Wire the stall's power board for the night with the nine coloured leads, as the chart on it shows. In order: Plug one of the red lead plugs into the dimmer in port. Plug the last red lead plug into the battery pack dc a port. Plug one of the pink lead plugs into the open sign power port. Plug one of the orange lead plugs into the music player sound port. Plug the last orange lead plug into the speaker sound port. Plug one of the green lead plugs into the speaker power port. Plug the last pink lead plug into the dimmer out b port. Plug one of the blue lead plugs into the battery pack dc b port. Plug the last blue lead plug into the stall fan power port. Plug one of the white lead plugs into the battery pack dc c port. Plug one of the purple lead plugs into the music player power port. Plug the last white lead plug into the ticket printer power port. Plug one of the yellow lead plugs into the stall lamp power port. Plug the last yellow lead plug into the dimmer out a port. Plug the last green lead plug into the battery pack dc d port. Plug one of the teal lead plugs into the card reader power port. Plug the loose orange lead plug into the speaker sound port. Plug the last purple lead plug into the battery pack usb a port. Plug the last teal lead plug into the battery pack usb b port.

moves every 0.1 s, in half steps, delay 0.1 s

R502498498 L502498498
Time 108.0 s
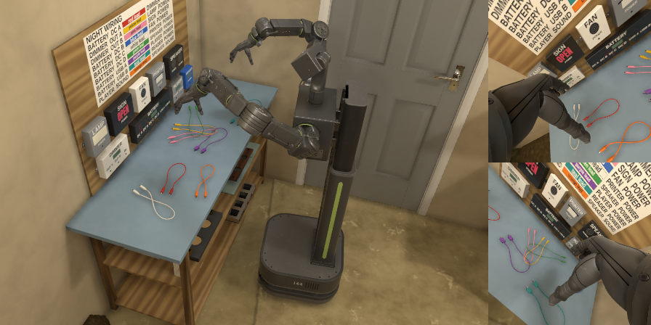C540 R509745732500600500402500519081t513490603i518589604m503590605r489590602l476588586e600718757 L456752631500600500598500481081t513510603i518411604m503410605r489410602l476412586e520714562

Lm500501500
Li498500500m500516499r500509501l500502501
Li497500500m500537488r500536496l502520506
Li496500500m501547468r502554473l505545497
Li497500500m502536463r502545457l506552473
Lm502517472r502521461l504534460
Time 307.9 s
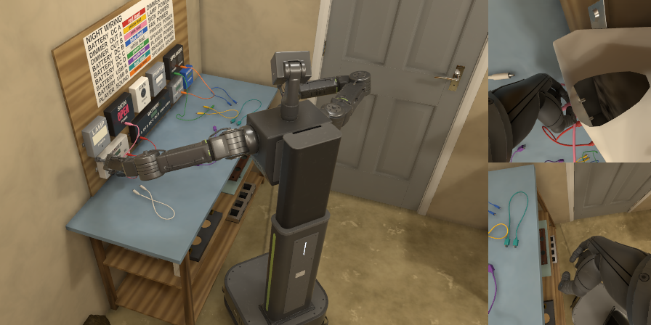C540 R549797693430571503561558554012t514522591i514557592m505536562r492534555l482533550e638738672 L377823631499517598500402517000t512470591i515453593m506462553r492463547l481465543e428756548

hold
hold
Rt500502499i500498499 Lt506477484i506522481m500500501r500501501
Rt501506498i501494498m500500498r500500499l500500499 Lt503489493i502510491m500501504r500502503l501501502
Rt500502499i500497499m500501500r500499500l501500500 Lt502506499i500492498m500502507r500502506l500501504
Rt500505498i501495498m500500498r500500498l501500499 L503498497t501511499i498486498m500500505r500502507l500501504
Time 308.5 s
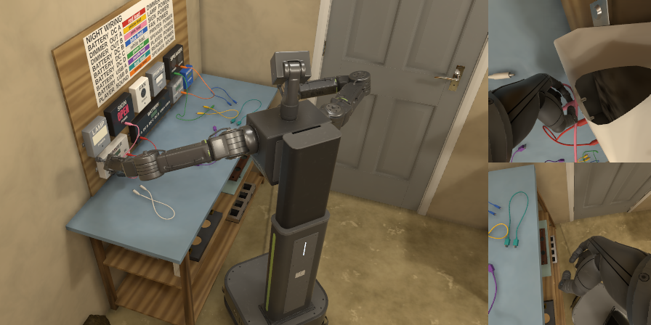C540 R549797693430571503561558554007t515525589i515554591m505536561r492534555l482533550e639738672 L377823631499517598500402517000t514470591i518452593m506463555r492465549l482466544e428756548

Rt499498501i499502501m500500501r500500501l500500501 Lt500515500i494485499m500500505l500501503
Lt499510501i496490500m500499504l500500501
Lt500504500i499497500r500500501l501500501
Rt500498501 Ll501500501
Li500501500
Ll500500501
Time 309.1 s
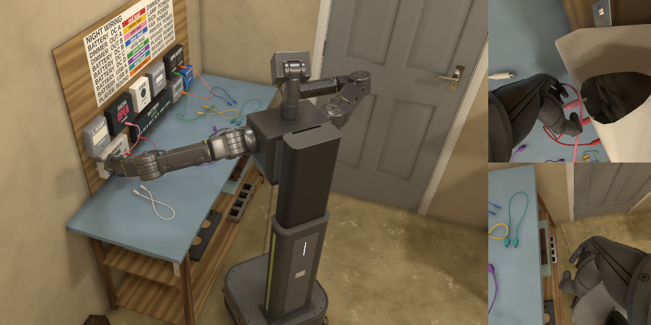C540 R549797693430571503561558554010t514524591i514555592m505536562r492534556l482533550e639738672 L377823631499517598500402517020t514483590i514438591m506463562r492466555l482467548e428756547

L503498497l500500502
L507498496
L514498491
L521496483
L525496474
L526496463
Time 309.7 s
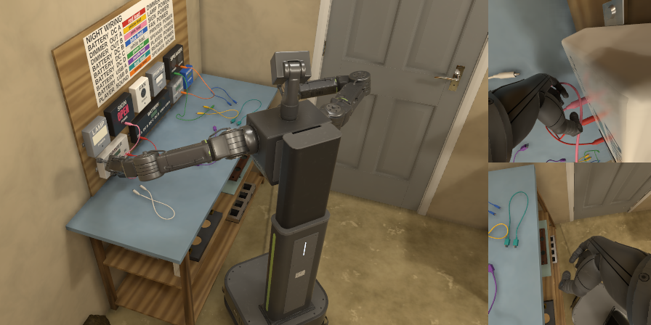C540 R549797693430571503561558554010t514523591i514555592m505536562r492534556l482533550e639738672 L379823629499517598500402517020t514483590i514438591m506463562r492466555l482467550e428755545

L532494450498502500500t500498500
L537490436498504502500t500493499i501507498m500501499r500500499l500500499
R502498500498498498500 L552474431496510509500t500498500i500502500m500501500r500500501l500501500
R505498503495492497500 L567454435494520518500t500498500i500502500r500500501
R508498508490482494500 L585430452490534529500t501491497i502509497m500500499r500500499l500500499
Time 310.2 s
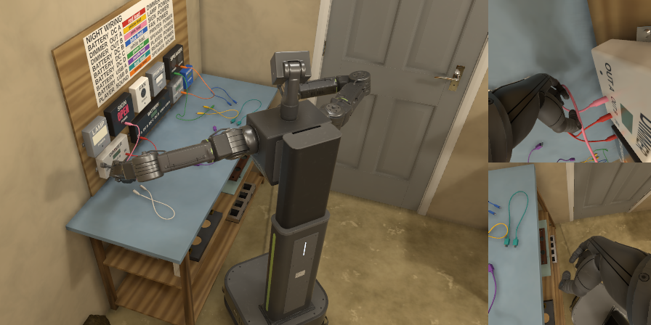C540 R549797693430571502561558554010t514523591i514555592m505536562r492534556l482533550e639738672 L387821617501519598503402519014t514479590i514442591m506464562r492466555l482467550e430747535

R512500516486472491500 L600412471487548540500t500501501i500502501m499500500r500499500l501500500e534416435
R513502522481462488500 L607398494484558547500t500498500i500503500e535412449
R516502527477456489500 L607394510483562553500t500503502i499496502m500500501r500500501l500500501e534416461
R519504529475452491500 L600396526481564553500
R523504530476450495500 L594398542482564555500
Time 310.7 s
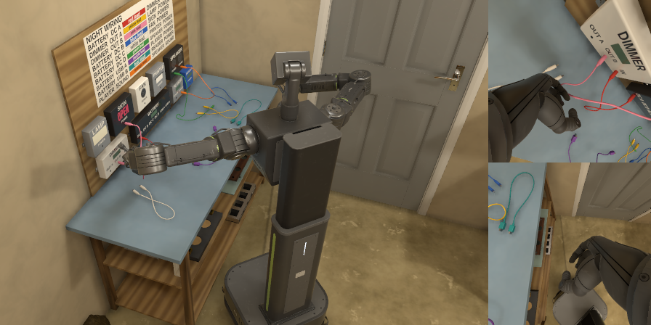C540 R552797696438575477552562559010t514523591i514555592m505536562r492534556l482533550e639737672 L408803613527533590540411521010t514477590i515445591m505464562r492466556l482467550e437729523

R525506529477448499500 L584404553480564556500
R527508529479448505500 L575412561482564555500
R527510529480448511500 L566424565482564555500
R527510529483448516500 L558438567481564553500
R529512528486448522500 L547450563483560553500
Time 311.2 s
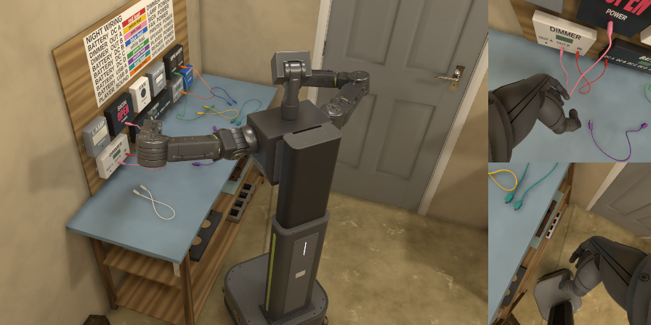C540 R557799701452567444527573563010t514523591i514555592m505536562r492534556l482533550e637738672 L426785624545560566578438503012t514478591i514443591m505464562r492466556l482467550e438720524

R531512530492448527500 L540460559485558551500
R531512530496448530500 L539468553486554548500
R531514530501448533500 L540472550486552546500
R529512528503450532500 L539476544487548542500e472626576
R526510525507454531500 L538476541488542538500e479584577
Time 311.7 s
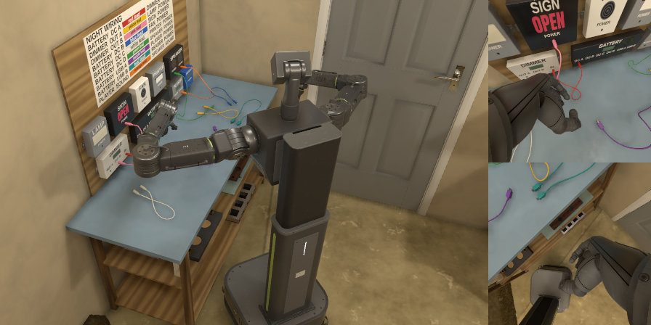C540 R564801707465556424487577563010t514523591i514555592m505536562r492534556l482533550e636743673 L435778635541583539591468473012t514478591i514443591m505464562r492466556l482467550e430738534

R523508521511460528500 L539478538489540533500e482526572
R524506517514464527500e496512501 L543478535489538533500e482482564
R524504515516464527500e495508503 L542476531489538533500e484454557
R524502515518464527500e498502500 L542474529489538533500e488442554
R526502515520462526500e498512500 L542472529489536533500e490434556
